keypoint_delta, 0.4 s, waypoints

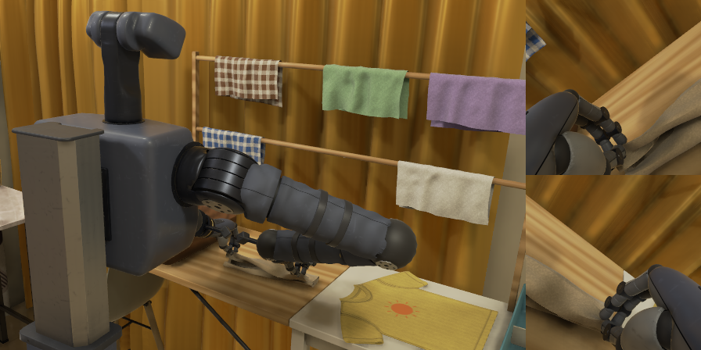R 117 630 1245, 20 93 30, 51 -36 78, 0, tips 17 44 122, 24 58 125, 6 58 124, -10 43 56, -22 42 51. L -70 629 1369, 20 93 31, -51 37 -78, 0, tips 17 -45 122, 23 -58 125, 5 -54 123, -10 -43 56, -22 -42 51. Base. Camera 680, 1 28 96, 100 -4 0

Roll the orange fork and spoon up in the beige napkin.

R489518482504497507504496507t500513495i498491497m500492496r500500500l500500500 L489518483505498507505497506t501488495i498510496m500506497r500500500l501501501 B500500500
